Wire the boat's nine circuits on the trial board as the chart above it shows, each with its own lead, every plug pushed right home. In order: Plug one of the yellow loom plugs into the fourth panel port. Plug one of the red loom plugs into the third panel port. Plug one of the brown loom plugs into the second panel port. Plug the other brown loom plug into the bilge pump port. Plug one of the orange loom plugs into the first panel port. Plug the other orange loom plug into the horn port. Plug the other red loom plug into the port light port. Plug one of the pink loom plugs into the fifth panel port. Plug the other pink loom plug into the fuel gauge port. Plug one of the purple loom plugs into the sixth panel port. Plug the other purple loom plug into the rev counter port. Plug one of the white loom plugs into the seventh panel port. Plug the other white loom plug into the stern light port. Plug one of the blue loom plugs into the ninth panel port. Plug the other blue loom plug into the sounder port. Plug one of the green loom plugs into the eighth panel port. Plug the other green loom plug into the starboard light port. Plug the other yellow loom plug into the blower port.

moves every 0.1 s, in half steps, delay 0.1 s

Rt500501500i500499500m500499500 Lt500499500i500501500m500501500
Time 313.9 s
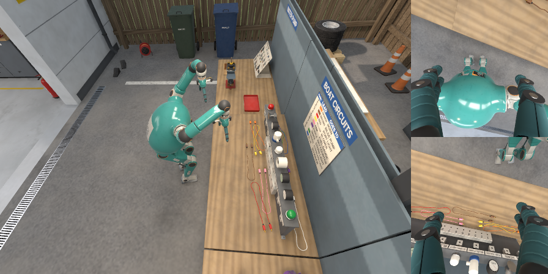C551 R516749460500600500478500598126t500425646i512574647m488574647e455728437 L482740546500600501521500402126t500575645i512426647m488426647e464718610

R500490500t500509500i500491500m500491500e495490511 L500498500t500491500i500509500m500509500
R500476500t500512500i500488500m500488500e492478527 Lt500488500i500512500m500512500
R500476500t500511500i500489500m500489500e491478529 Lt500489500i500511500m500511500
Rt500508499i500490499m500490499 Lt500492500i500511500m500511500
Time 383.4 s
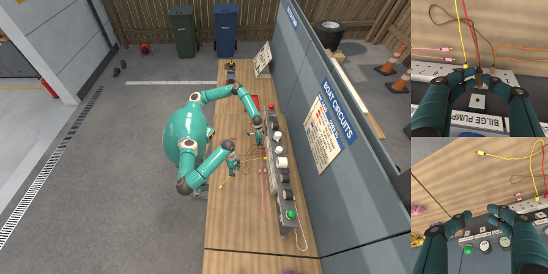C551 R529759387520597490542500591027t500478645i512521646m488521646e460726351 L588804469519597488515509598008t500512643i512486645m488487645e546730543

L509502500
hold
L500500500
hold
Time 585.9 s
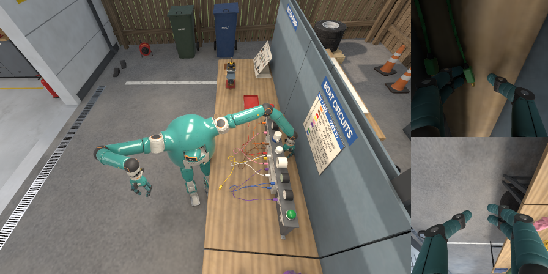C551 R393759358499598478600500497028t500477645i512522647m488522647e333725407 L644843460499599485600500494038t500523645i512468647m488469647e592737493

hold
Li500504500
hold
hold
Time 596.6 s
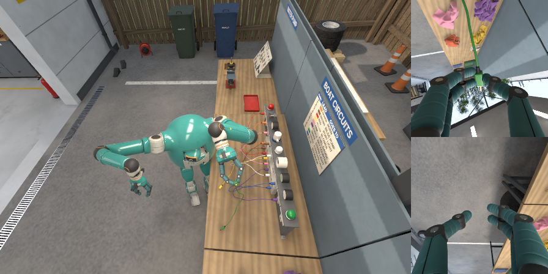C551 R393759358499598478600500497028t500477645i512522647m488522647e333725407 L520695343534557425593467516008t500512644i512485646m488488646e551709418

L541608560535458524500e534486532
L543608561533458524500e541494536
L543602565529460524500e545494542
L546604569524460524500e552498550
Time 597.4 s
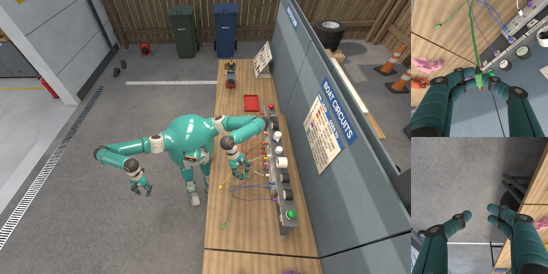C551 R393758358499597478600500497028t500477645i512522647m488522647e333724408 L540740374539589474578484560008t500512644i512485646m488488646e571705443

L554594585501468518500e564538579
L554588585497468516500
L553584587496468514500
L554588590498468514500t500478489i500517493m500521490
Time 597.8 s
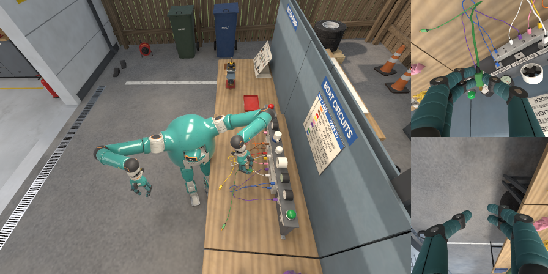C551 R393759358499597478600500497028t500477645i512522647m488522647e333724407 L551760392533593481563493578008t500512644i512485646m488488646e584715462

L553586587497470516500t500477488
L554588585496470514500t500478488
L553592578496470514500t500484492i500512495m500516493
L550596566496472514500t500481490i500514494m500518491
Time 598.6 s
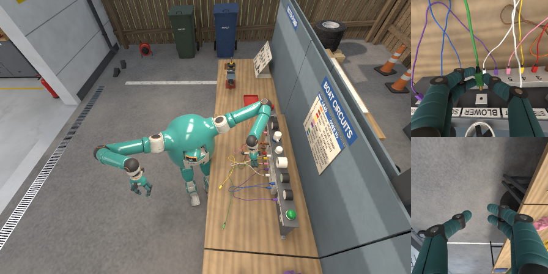C551 R393759358499598478600500497028t500477645i512522647m488522647e333724407 L571802421521597487526507596009t500512644i512485646m488488646e589730496

L537588490498490504500
L544568480499494502500
L551550470497496501500
L549542463
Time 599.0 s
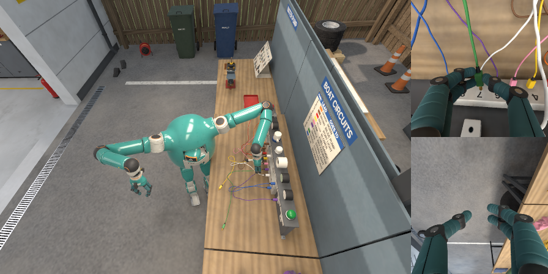C551 R393759358499598478600500497028t500477645i512522647m488522647e333724407 L580820418519598488519508598008t500512644i512485646m488488646e591732490

L528540451
L505542445e506512428
L493540451t500478489i500517493m500521490
L495532463t500482491i500513494m500517492
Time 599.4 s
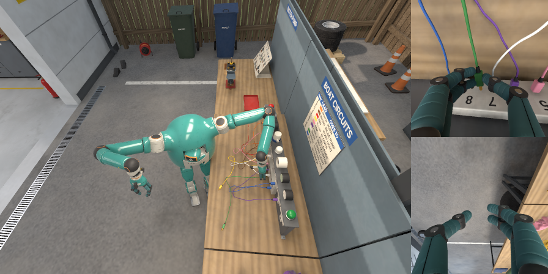C551 R393759358499598478600500497028t500477645i512522647m488522647e333724407 L585829408519597487519509598008t500512644i512485646m488488646e593735476

L497522481500500500500t500483492i500512495m500516493
Lt500484492
hold
hold
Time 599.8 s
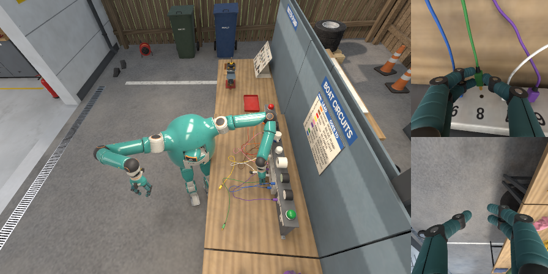C551 R393759358499598478600500497028t500477645i512522647m488522647e333724407 L584833404519597488519509598009t500513644i512485646m488488646e593736473

hold
hold
L508498501501504503500
L515498500502510505500
L519498502501512507500
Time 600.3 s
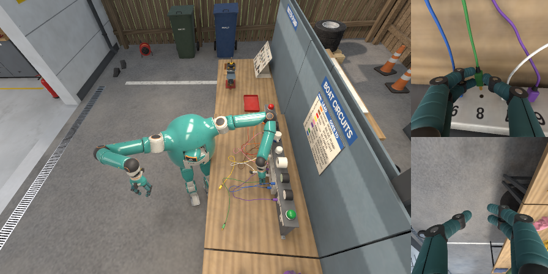C551 R393759358499598478600500497028t500477645i512522647m488522647e333724407 L585832404517598488521509597009t500513644i512485646m488488646e593736474

L519498502499510506500
L517498501498506504500
L516500498
L516500498
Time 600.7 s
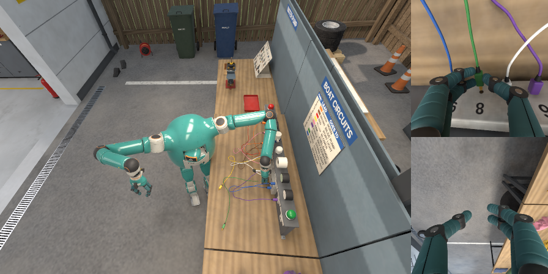C551 R393759358499598478600500497028t500477645i512522647m488522647e333724407 L589832404513598486527510596009t500513644i512485646m488488646e593736476

L519500497
L526500496
L533500495t500482491i500513495m500517492
L535500496500500500500t500479490i500516494m500519491
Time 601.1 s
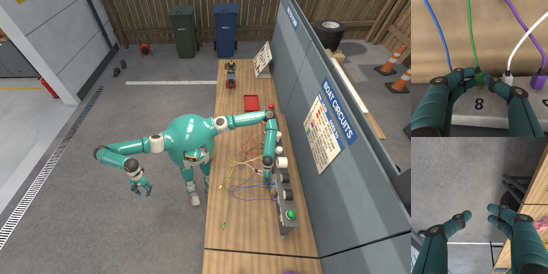C551 R392759358499598478600500497028t500477645i512522647m488522647e333724407 L592832404512598487527510596009t500513644i512485646m488488646e593736476

L539500496t500477488i500519492m500521490
Lt500475485i500520491
hold
L517500497
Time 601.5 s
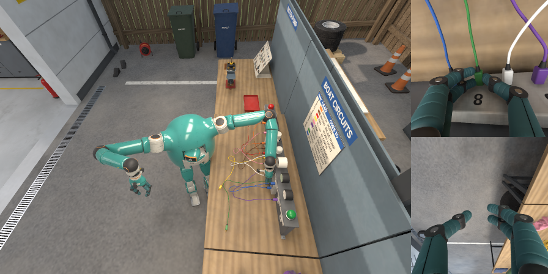C551 R392759358500597478600500497028t500477645i512522647m488522647e333724407 L594832404510599487528510596009t500512644i512484646m488488646e593736476

L503500497
L498500499
L496500498
L499500497
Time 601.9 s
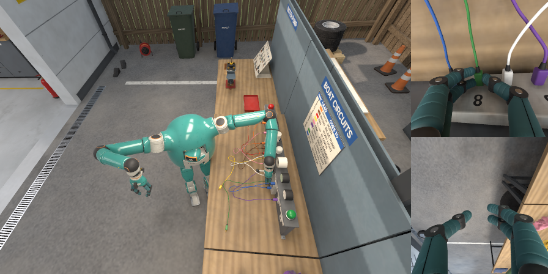C551 R393759358499597478600500497028t500477645i512522647m488522647e333724407 L594832404512598487527510596008t500512644i512485645m488488646e593736477

L505500498
Lt500478488i500517493m500519491
Lt500475486i500519492m500521490
hold
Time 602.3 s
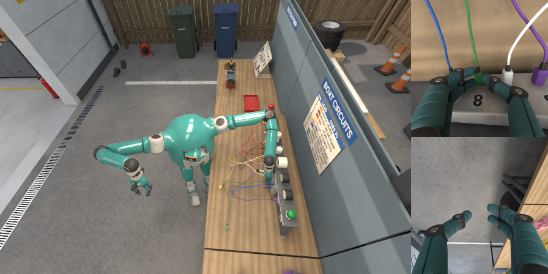C551 R393759358499598478600500497028t500477645i512522647m488522647e333724407 L594832404512598487527510596010t500513644i512484646m488487646e593736476

hold
L503500499t500487494i500510497m500511496
L501500498t500501500i500501500m500501500
L501498498t500502500i500499500m500499500
L498492499t500502500i500497500m500497500
L491466505500502500500t500502500i500496500m500496500
L480434511501506498500t500505500i500494500m500493500
L469408517501514498500t500506500i500497500
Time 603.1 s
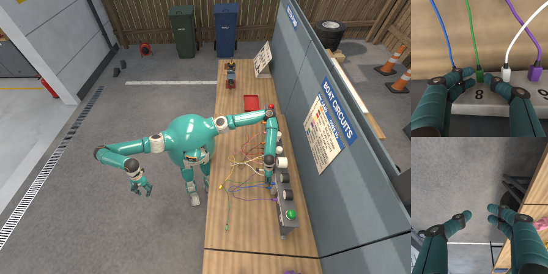C551 R393759358499598478600500497028t500477645i512522647m488522647e333724407 L592825405512598486529510595018t500517644i512480646m488483646e592734480

L459396519502520496500t500505500m500495500
L454388519502524496500t500503501i500500501
L453386521504526495500t500502501
L453384523504528495500
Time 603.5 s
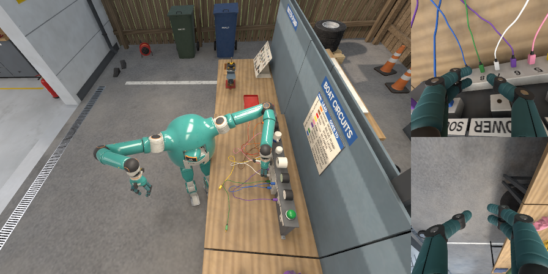C551 R393759358499598478600500497028t500477645i512522647m488522647e333724407 L583801409513598485545507589026t500522645i512478647m488479646e590729491

L452386520502528495500
L452388520502526496500
L456394520503524497500i500499500
L462410516503522497500
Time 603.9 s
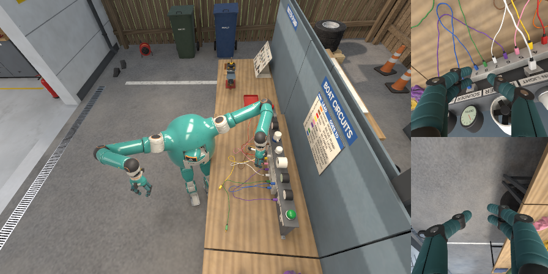C551 R393759358499598478600500497028t500477645i512522647m488522647e333724407 L573776413514598483561505579027t500523645i512479647m488478646e588727494

L471430511503518497500
L484460506503510499500
L495486502
hold
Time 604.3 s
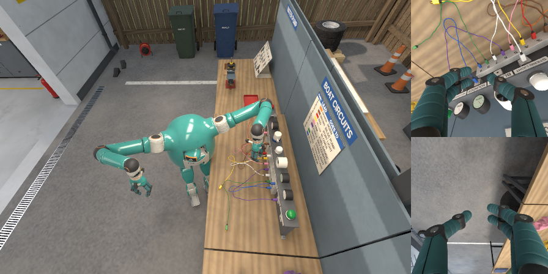C551 R393759358499598478600500497028t500477645i512522647m488522647e333724407 L569766415514598484568503573027t500523645i512478647m488478646e588726493

hold
B501500501
B509497509
B524492522
L500502491500500500500 B538488534
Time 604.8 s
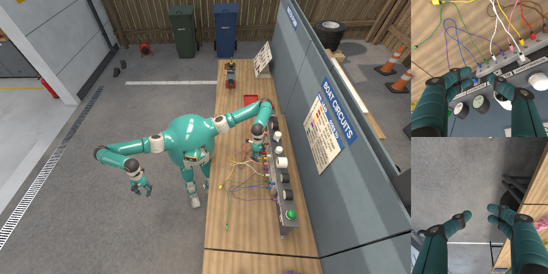C551 R395758356500597477600500499028t500477645i512522647m488522647e335724399 L569766416514598484566503575027t500523645i512478647m488478646e587726493

B545486541
B544486540
B535489532
L500498509 B518494517
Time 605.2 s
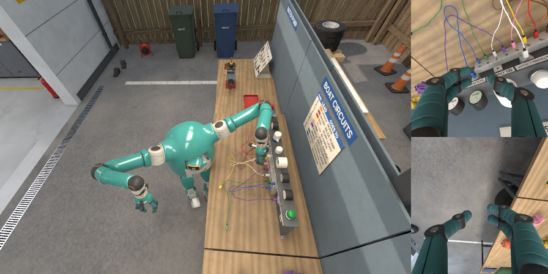C551 R409759328502598478599500511028t500477645i512522647m488522647e344724367 L576767408516598486557503582027t500523645i512478647m488478646e585726488

hold
hold
hold
hold
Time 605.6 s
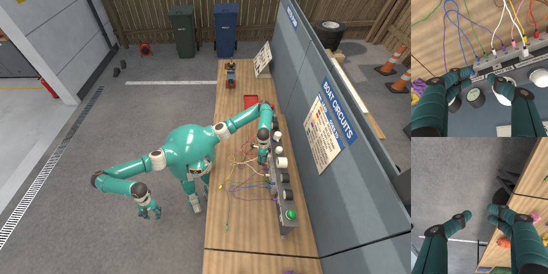C551 R411758326503597478599500512028t500477645i512522647m488522647e345724365 L576766409516598485556503583027t500523645i512478647m488478646e584726489

hold
hold
hold
hold
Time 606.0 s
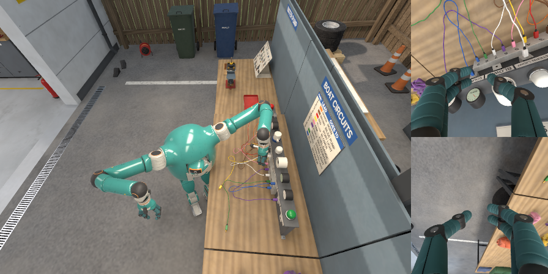C551 R411759325503598478599500512028t500477645i512522647m488522647e345724365 L577767408516598486556503583027t500523645i512478647m488478646e584726489

hold
L498502495500502500500
L479514478500512500500
L460528456500522500500
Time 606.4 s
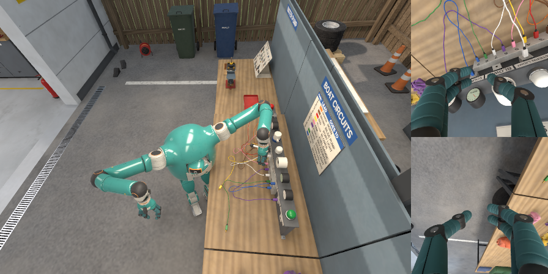C551 R412759325503598478599500512028t500477645i512522647m488522647e345724365 L576767407516598485557503582027t500523645i512478647m488478646e585725487

L444546434500530500500
L435560421500536500500
L430566416499540502500
L428566416499542502500
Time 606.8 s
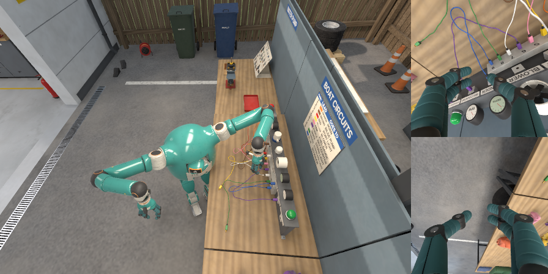C551 R411759325503598478599500512028t500477645i512522647m488522647e345724365 L563778393512598483575502566027t500523645i512478647m488478646e589725468

L426566415499542502500e502510387
L426568415497540501500e494516386
L429568414497540501500e487524387
L429570414499540502500
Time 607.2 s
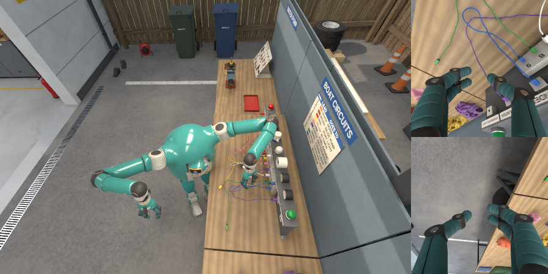C551 R411759325503597478599500512028t500477645i512522647m488522647e345724365 L547793374505598480591503540027t500523645i512478647m488478646e588729443

L427568413497540501500
L427568413497542501500
L429568414497542501500
L429568414498540499500e449544403
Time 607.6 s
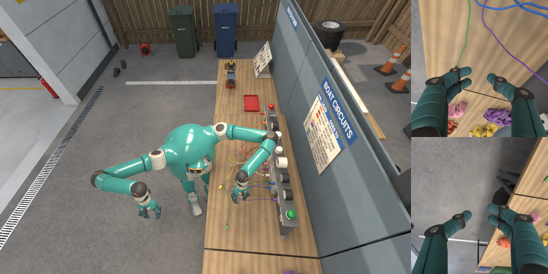C551 R412759325503597478599500512028t500477645i512522647m488522647e345724365 L531808355498598480599504510027t500523645i512478647m488478646e581739420

L431566415498540499500e441544410
L434566418499538502500e439550420
L442564428497534501500
L455564443497528501500
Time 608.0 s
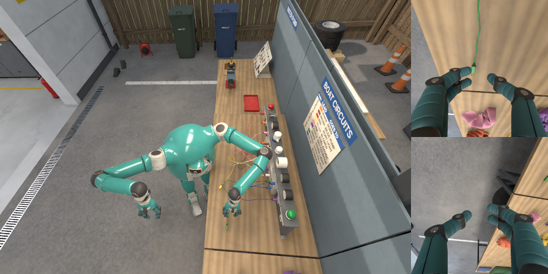C551 R411759325503597478599500512028t500477645i512522647m488522647e345724365 L516822338492598481598505481027t500523645i512478647m488478646e569749402

L478554466498516499500
L493546486498508499500
L501528498
hold
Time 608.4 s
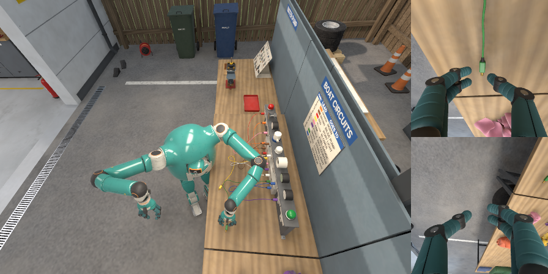C551 R411759325503598478599500512028t500477645i512522647m488522647e345724365 L511834332490598482595504470027t500523645i512478647m488478646e564756398

hold
hold
L502518496500496500500t500498499i500503499m500501500
L505536494500494500500t500491497i500508497m500506498
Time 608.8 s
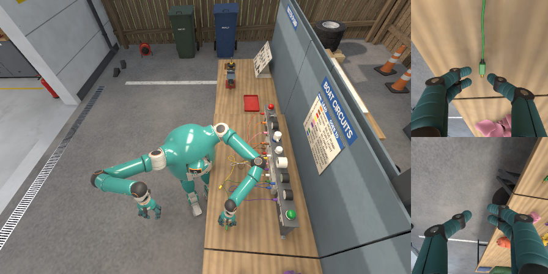C551 R411759325503598478599500512028t500477645i512522647m488522647e345724365 L511834331490598481596504471027t500523645i512478647m488478646e564757398

L505540494t500497499i500503499m500502499
L502534495500498500500t500491497i500507498m500507498
L501528498500498500500t500500501i500499501m500500501
L500520500t500494498i500505499m500505499
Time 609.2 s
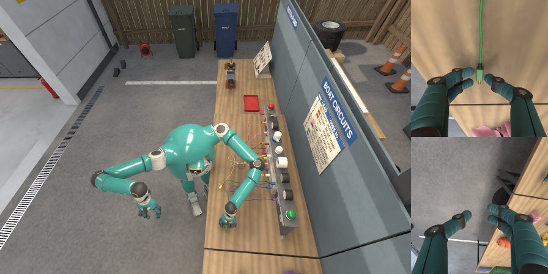C551 R411759325503598478599500512028t500477645i512522647m488522647e345724365 L512842330490598481596504473014t500515643i512484645m488483645e563762397

L499512502t500506503i500496502m500497502
hold
Lt500507502i500495502
Li500494502
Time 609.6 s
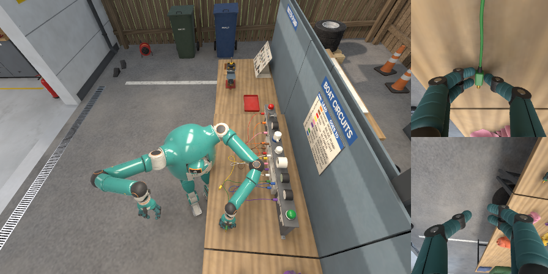C551 R411759325503598478599500512028t500477645i512522647m488522647e345724365 L512844330490598481596504474017t500517645i512484645m488481647e563762397

Lt500499501i500500502m500504500
Li500502502m500505500
Lt500497501i500502501m500505500
Lt500495500i500504501m500505500
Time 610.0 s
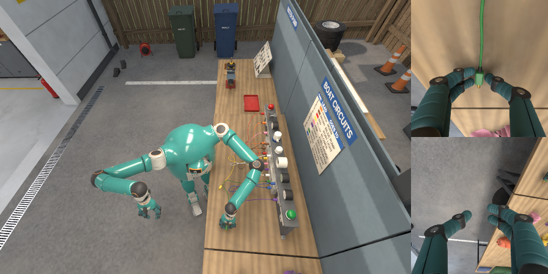C551 R411759326503598478599500512028t500477645i512522647m488522647e345724365 L512843330490598481596504474014t500517646i512485646m488485647e563762397

Lt500495500i500504500m500505500
Lt500500499m500501500
Lt500494498i500504499m500505498
Lt500483492i500512495m500514494
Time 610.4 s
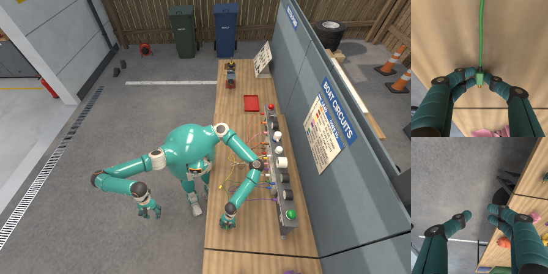C551 R411759325503598478599500512028t500477645i512522647m488522647e345724365 L512843330490598481596505474012t500516646i512486646m488487647e563762397

Lt500473486i500519491m500521490
Lt500472484i500522490m500523489
L504506500
Lt500474485
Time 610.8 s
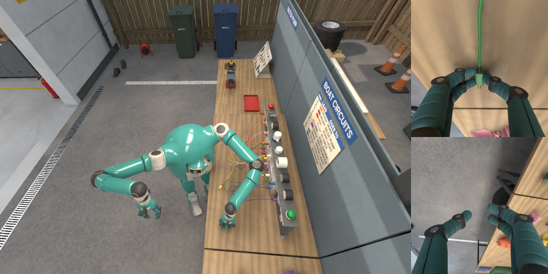C551 R411759325503598478599500512028t500477645i512522647m488522647e345724365 L512844330490598481596505474008t500513645i512487646m488488647e563762397

hold
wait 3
L504498500500498500500
L508472501500492500500e505474502
L513440499500480500500t500476487i500520491m500521489
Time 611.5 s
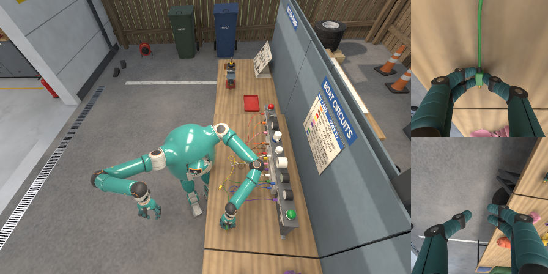C551 R412759325503598478599500512028t500477645i512522647m488522647e345724365 L513842331490598481597505476008t500513644i512487646m488488647e563761398

L539426500498460499500t500482491i500515494m500517492
L567432506499442502500
L585438505499432502500
L592444504499428502500t500480490i500516493m500518492
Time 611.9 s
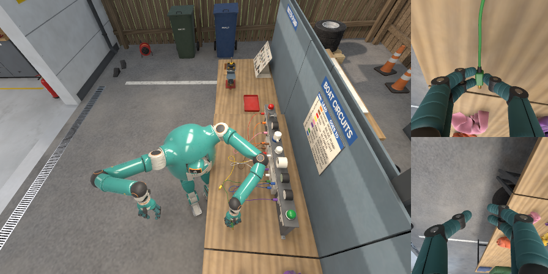C551 R411759325503598478599500512028t500477645i512522647m488522647e345724365 L526826331498597478599505515009t500513645i512487646m488488646e570751404

L592448504499428502500t500477489i500518492m500520491e528462530
L591450503501428503500t500478489m500519491
L592448504501426503500t500482491i500515494m500517493
L592450504499428502500
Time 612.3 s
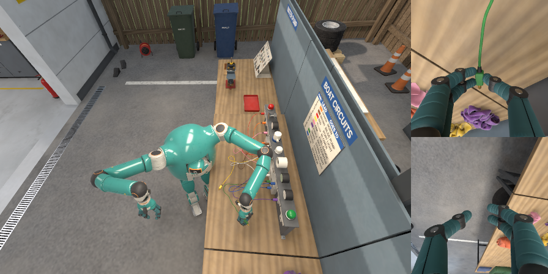C551 R411759325503598478599500512028t500477645i512522647m488522647e345724365 L546815332508597479576507564009t500513645i512487646m488488646e576744410

L595450503499428502500
L593452502499430502500
L590458500500436500500e502478510
L580470498500450500500e498482504
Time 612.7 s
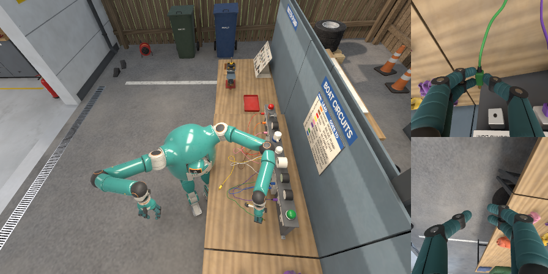C551 R411759325503597478599500512028t500477645i512522647m488522647e345724365 L566805333517597485534509594009t500513645i512487646m488488647e578739414

L565484496500468500500
L547498497500484500500
L525504498
hold
